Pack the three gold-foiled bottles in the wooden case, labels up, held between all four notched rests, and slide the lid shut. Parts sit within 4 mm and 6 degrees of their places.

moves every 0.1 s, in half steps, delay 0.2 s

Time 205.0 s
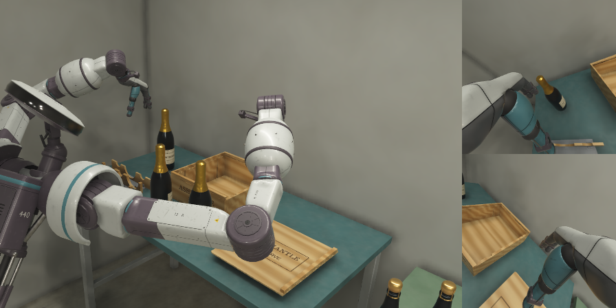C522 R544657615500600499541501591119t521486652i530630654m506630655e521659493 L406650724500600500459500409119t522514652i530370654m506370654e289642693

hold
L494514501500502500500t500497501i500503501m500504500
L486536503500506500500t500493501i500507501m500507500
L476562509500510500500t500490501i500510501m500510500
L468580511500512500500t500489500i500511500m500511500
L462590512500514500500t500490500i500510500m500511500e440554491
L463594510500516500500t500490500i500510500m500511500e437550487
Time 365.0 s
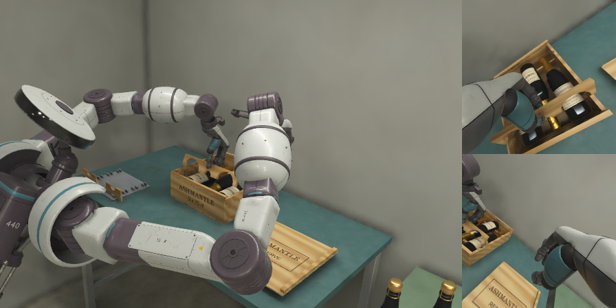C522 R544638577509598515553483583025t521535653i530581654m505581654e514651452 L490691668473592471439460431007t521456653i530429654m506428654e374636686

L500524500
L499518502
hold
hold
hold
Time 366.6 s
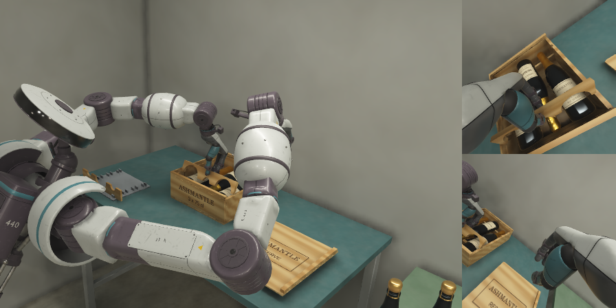C522 R544639577509598515553483583025t521535653i530581654m505581654e513650451 L489699669473592472439461431007t521456653i530429654m506428654e373640687

L504502505501500498500
L503502502504500498500
L498500499510500492500e486490503
L494500494514500485500
L489498491519500481500
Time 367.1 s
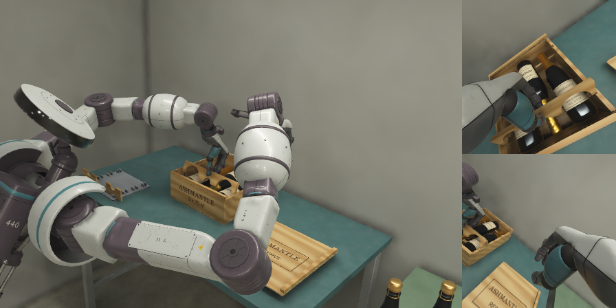C522 R544639577509598515553483583025t521535653i530581654m505581654e513650451 L490700670473592473438462431007t521456653i530429654m506428654e373640687

L489500488523500479500
L488502485525500478500e461484509
L488504485525500478500e467488508
L488506485523500479500e472492506
L490506486519500481500
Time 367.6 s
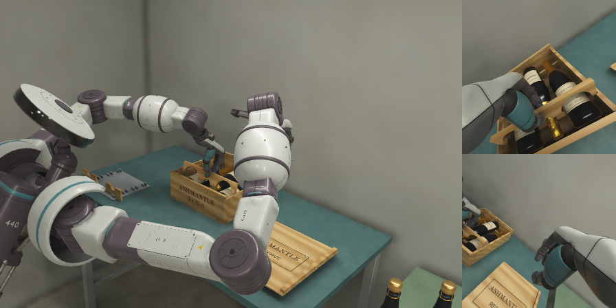C522 R544639577509598515553483583025t521535653i530581654m505581654e513650451 L488700668489599489434485426007t521456653i530429654m506428654e365637689

L494504491512500489500
L497502498
hold
hold
L500506500t501482494i500511496
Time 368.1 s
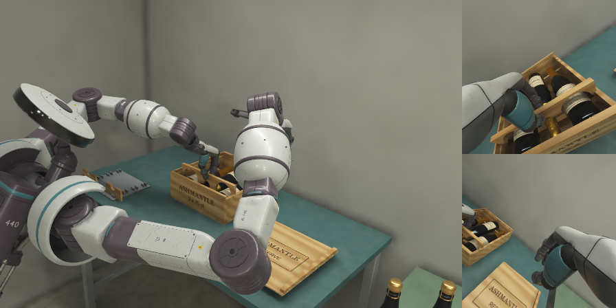C522 R544639577509598515553483583025t521535653i530581654m505581654e513650451 L486701666502600503433504426007t521456653i530429654m506428654e361637690

L500512500t501486495i500509497m500506497
L500522500t501489497i500507498m500505498
L501526498501500503500t500490497i499506498
L500528500t500492497i499505498m500504498
L500528500t500492498i499504499e504508500
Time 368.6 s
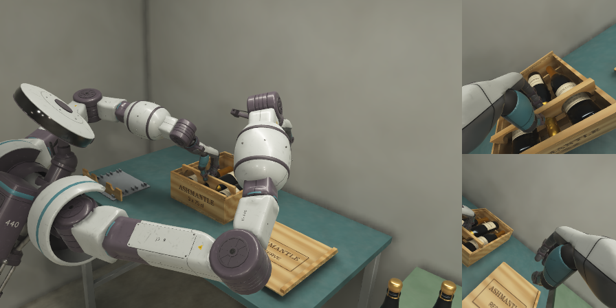C522 R544639577509598515553483583025t521535653i530581654m505581654e513650451 L486703666502600503433503425008t521457653i530429654m506428654e361638691

L500526500t500493498i500504499
L500520500t500493498i500503499m501503499
L500514500t500494499
L500510500t500495499i500502499m500502499
Lt500498500i500501500m499501500
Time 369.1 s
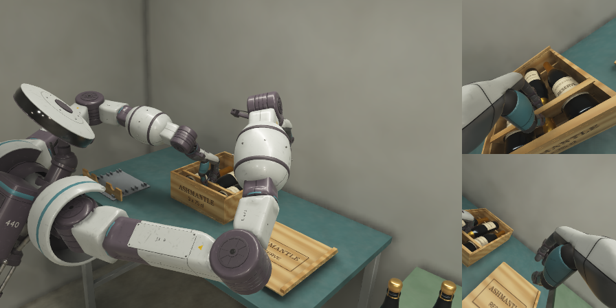C522 R544639577509598515553483583025t521535653i530581654m505581654e513650451 L487710666500600503433503426009t521458653i530429654m506428654e362641691

Lt500500499i500499500m499500500
Lt500501500m500499500
Li500499500
Lt500501500i500499500m500499500
Lt500503500i500497500m500497500
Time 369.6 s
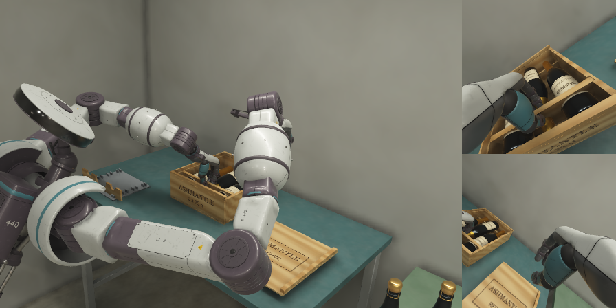C522 R544639577509598515553483583025t521535653i530581654m505581654e513650451 L487711666500600503433503426011t521459653i530427654m505427654e363641691

Lt501506500i500494500m500494500
Lt501504500
hold
hold
Li500499500
hold
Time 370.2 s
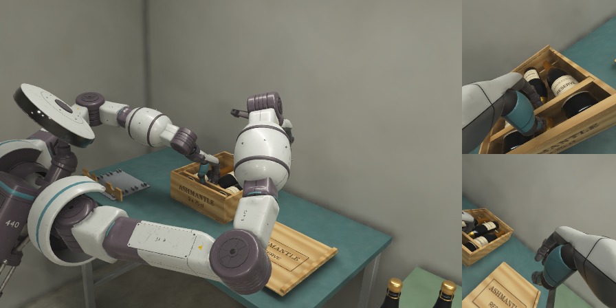C522 R544639577509598515553483583025t521535653i530581654m505581654e513650451 L487711666500600503433503426023t521464653i530421654m505421654e363642691

hold
L500488500
L500472500
L500446500e493472496
L498428499e490460494
L494410501e486452492
L485404505e475454494
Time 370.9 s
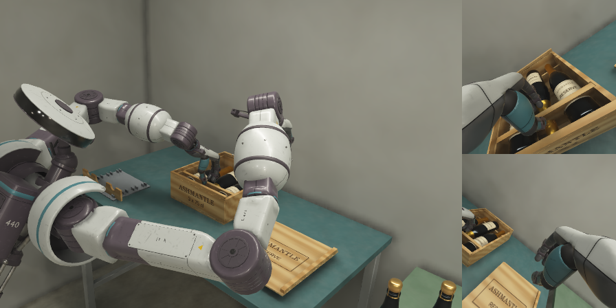C522 R544639577509599515553483583025t521535653i530581654m505581654e513650451 L487704666501600503433503426023t521464653i530420654m505421654e362639690

L460420515e452462501
L434444527
L414462536
L408474539e404502514
L406480538e397502511
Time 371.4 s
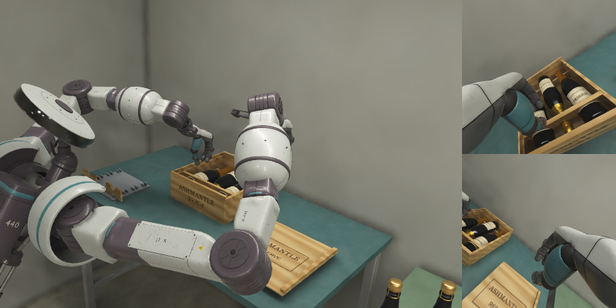C522 R544639577509598515553483583025t521535653i530581654m505581654e513650451 L477684670501600504433503425023t521464653i530420654m505421654e352629690

L409480537e397504507
L406480538e397506502
L409480537
L422482534
L439488526
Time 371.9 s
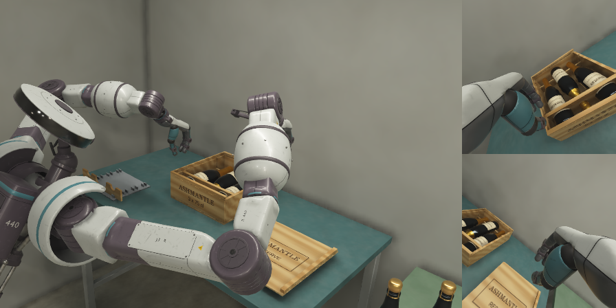C522 R544639577509598515553483583025t521535653i530581654m505581654e513651451 L453679680501600504433503426023t521464653i530420654m505421654e326630693

L468492513
L491498504
hold
hold
B499500501
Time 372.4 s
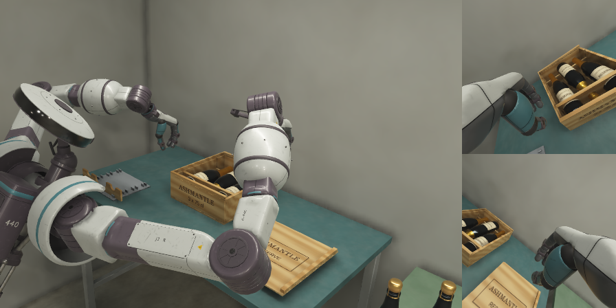C522 R544639577509598515553483583025t521535653i530581654m505581654e513650451 L442676684501600503433503426023t521464653i530420654m505421654e312633692

B495501510
B487501526
B478501545
L494496499501500498500 B471502559
L492496497 B467502566
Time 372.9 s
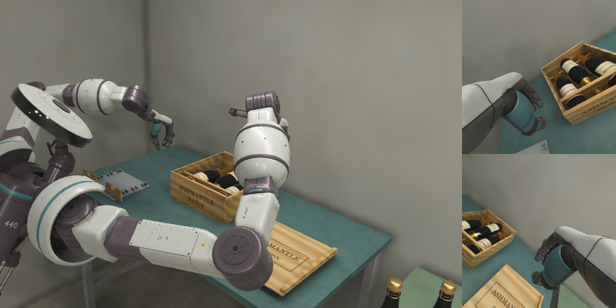C522 R540639584508599515549483585025t521535653i530581654m505581654e514650454 L433677686500600503437502422023t521464653i530420654m505421654e305633689

B466502566
B469502560
B476501549
B485501532
B494500514
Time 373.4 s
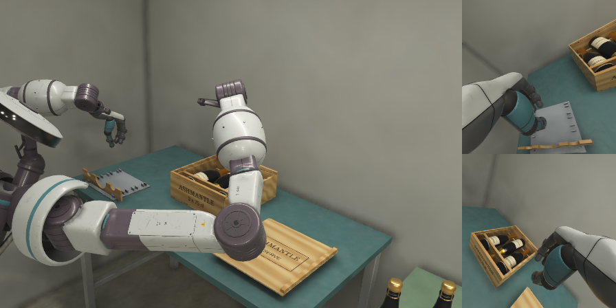C522 R509638612505599516529483594025t521535653i530581654m505581654e514650480 L383676688500600504456503410023t521464653i530420654m505421654e259633663

hold
hold
hold
hold
hold
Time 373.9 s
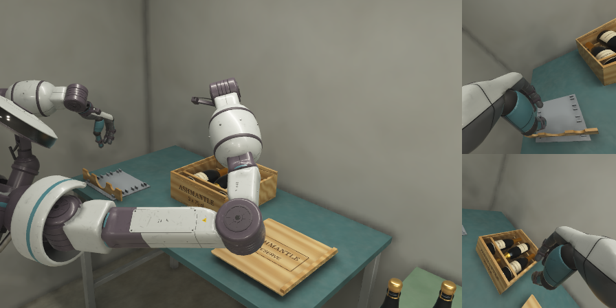C522 R505639616504599517526483595025t521535653i530581654m505581654e514650487 L375677687499600503459503409023t521464653i530420654m505421654e248633655

hold
L502500501
hold
hold
L501504498
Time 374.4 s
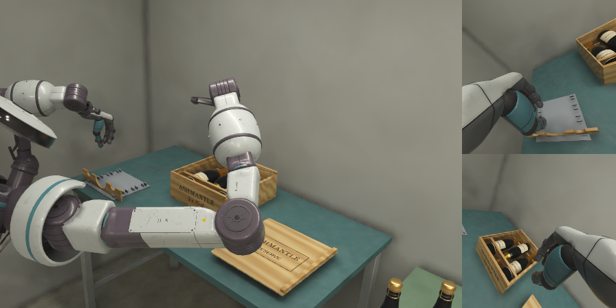C522 R505639616504598517525483595025t521535653i530581654m505581654e514650487 L375676687499600504459503409023t521464653i530420654m505421654e248633655

L506522494500508500500
L511548490497516501500t500496500i500502500m500501500
L514574485496522500500t500499500i500501500
L516592482496528500500t500499500e490542505
L515600479498530499500t500496499i500503499m500502499e486542503
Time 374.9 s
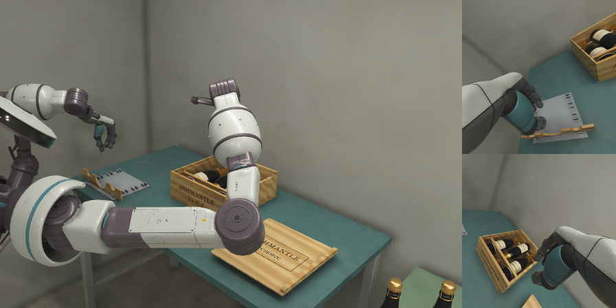C522 R505639616504598517525483595025t521535653i530581654m505581654e514650487 L376683686499600503453502412021t522463653i530421654m505421654e248636655

L515596479498530499500t500499500i501500500m501500500e492544505
L513584482498526499500t500497499i500502500m500501500e491538504
L511564486497520498500t500496499i500502500m500501500
L505536491498512499500
Lt500503501i500499500m500500501
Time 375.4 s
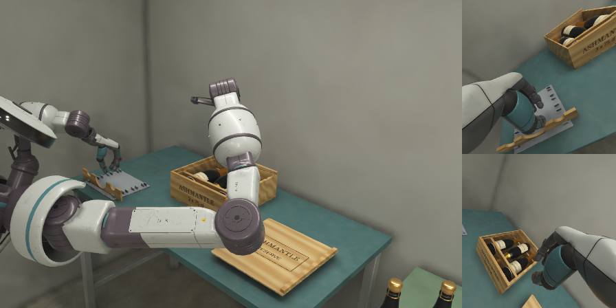C522 R505639616504598517525483595025t521535653i530581654m505581654e514650487 L380706681499600501433500426017t522460652i530423654m506422654e246646657

hold
hold
L496512502
L493528507498498499500
L490542508
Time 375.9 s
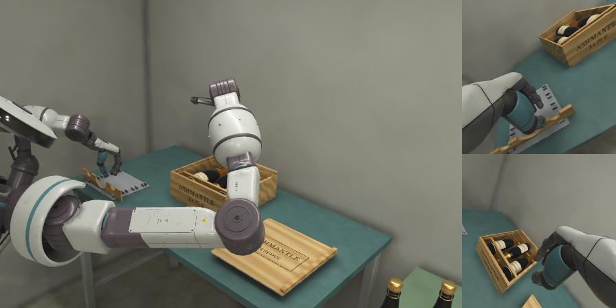C522 R504639616504598517525483595025t521535653i530581654m505581654e514650487 L381709680500600500430500428018t522462653i530423654m506422655e246648657

L490548508498498499500
L491546506
L496538502e496510500
L500528500
L500522500
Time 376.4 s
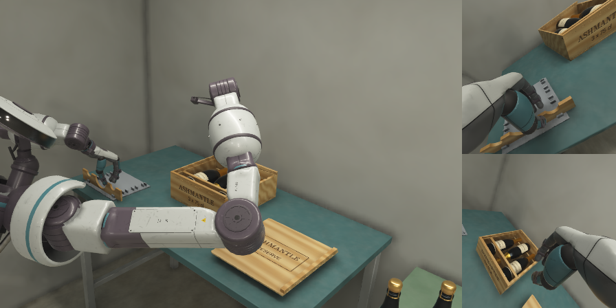C522 R504639616504598517525483595025t521535653i530581654m505581654e514650487 L378720682500600499431499427019t522462653i530422654m506422655e244654657

L498514499
L500504500
hold
hold
Lt500498500m500503499
Lt500495500i500504500m500506499
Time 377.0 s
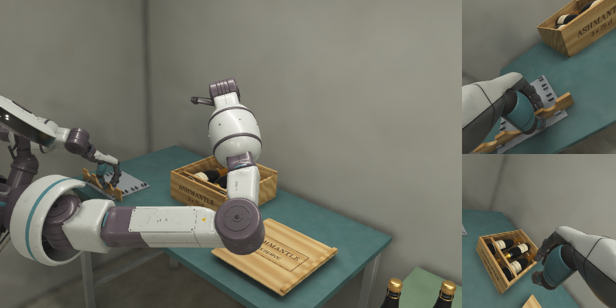C522 R504639616504598517525483595025t521535653i530581654m505581654e514650486 L378723682500600499431499427019t522462653i530422654m506422655e244655657

hold
Lt500496500m500505500
Lt500496500i500504500m500504500
Lt500496500i500504500m500504500
Lt500501500m500502500
Li500504500m500499500
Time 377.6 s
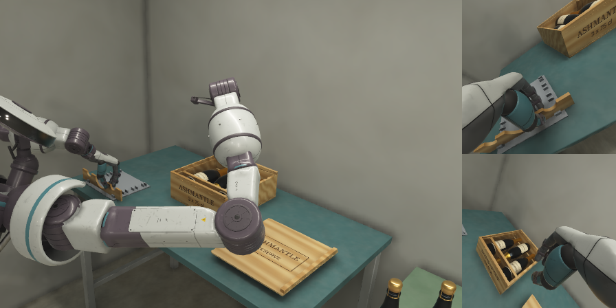C522 R505639616504598517525483595025t521535653i530581654m505581654e514650486 L378723682500600499431500428008t522457653i530427654m506429654e244655657

Li500504501m500499500
Li500504500
Lt500495499i500501499m500502499
Lt501488497i500505497m500504498
Lt502481494i499509496m501506498
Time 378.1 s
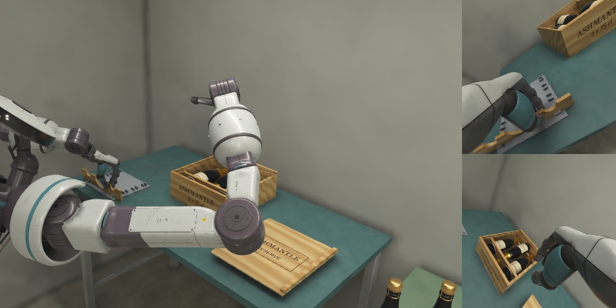C522 R505639616504598517525483595025t521535653i530581654m505581654e514650486 L378723682500600499431500428007t522458653i530432655m506429655e244655657

Lt502482494i499511496m501506498
L500498500i499512495
L500492500m500506497
L500482500
L500464500
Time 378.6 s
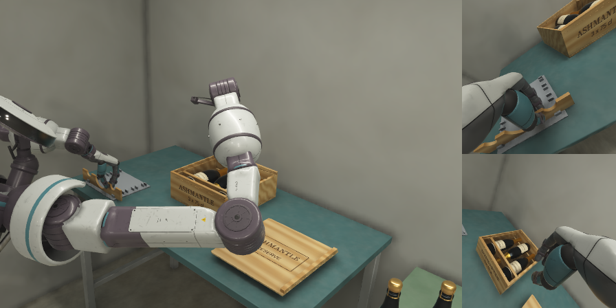C522 R505639616504598517525483595025t521535653i530581654m505581654e514650486 L378723682500600499431500428003t522454653i529431654m506431654e244655657

L498446499
L498428499e498468496
L500420500e497462493
L500428500e499466494
L500446500
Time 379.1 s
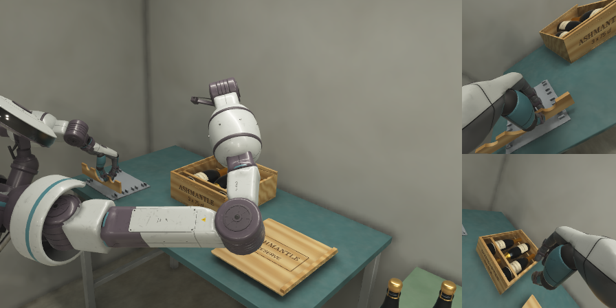C522 R504639616504598517525483595025t521535653i530581654m505581654e514650486 L378713681501600499431500428003t522455653i529432654m506431654e244651656

L500468500
hold
hold
hold
R489504514501500506500t500501500 L510490522495498492500
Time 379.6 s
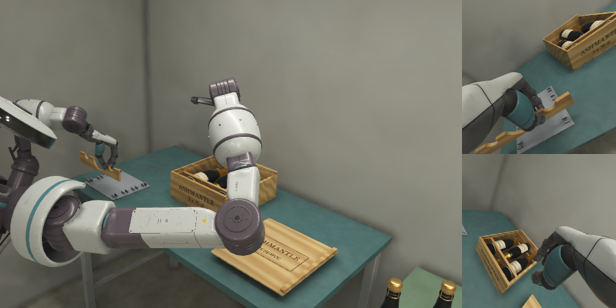C522 R504639616504598517525483595025t521535653i530581654m505581654e514651487 L378701681500600499431500427002t522455653i529432654m506431654e244646655

R475510529503500511500t501505499i500498500m501499500 L519476545492498483500
R462516547507500516500t500501500i500501500m501500500 L526466568487500475500
R453518558507498519500i499500500 L532460581484500469500e502516504
R449520560508498521500 L534456589482500465500e507514507
R449520560508498521500i500499500 L536454590482498465500e515516509
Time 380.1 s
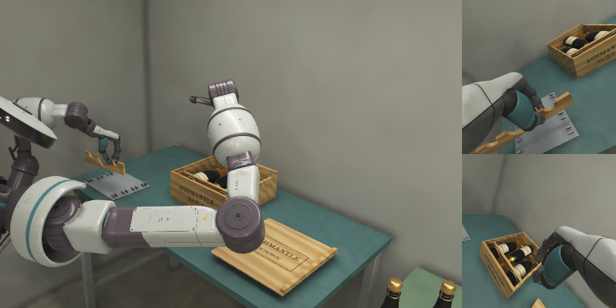C522 R500640621498598519527482595022t521538653i530580654m506580654e514650490 L382697689510599494432502427002t522455653i529432654m506431654e244648656

R450520561508500521500t500499500 L536458586482498465500e518526513
R450520561510500522500e502504534 L534458582483498463500e522532514
R450522561509498524500e503504533 L526464572482498465500e514538511
R449514560510498522500e502498532 L520458562483498463500e515528509
R447524559508498521500e503510537 L514470549482498465500
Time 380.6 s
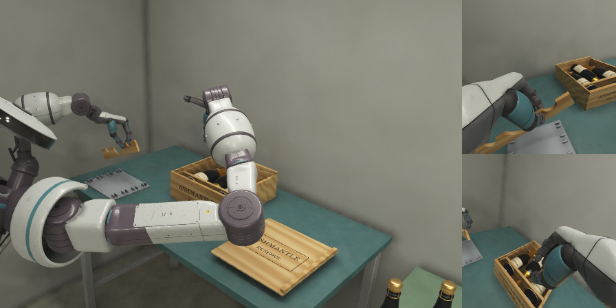C522 R486646637479595525529482594024t521536653i530580654m506581654e515651500 L392686710538590477434509426002t522455653i529432654m506431654e248653659

R449520560508500521500e502508539 L511470542482498465500
R450522561510500522500e501508540 L509474539482498465500
R450518561510500522500 L507472535482498465500
R450520561510498522500 L505472529482498465500
R450520561508498521500 L506474528482498465500
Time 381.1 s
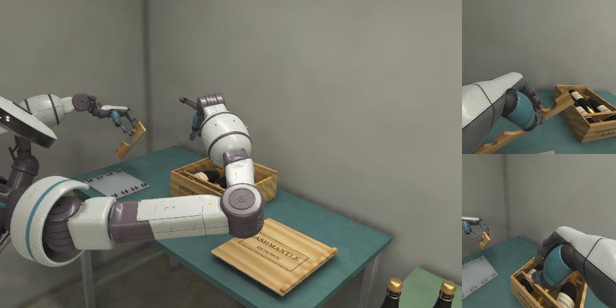C522 R472650654461587531531481593024t521536653i530580654m506581654e516651510 L398675723563569465439516423002t522455653i529432654m506431654e252662661

R450522561508498521500 L506476525480498464500
R449522560508498521500e497512543 L503478521479500466500
R449522560511500521500 L500478514479500466500
R449520560511500521500 L499476506482500465500
R449522560508500521500 L496480500482498465500
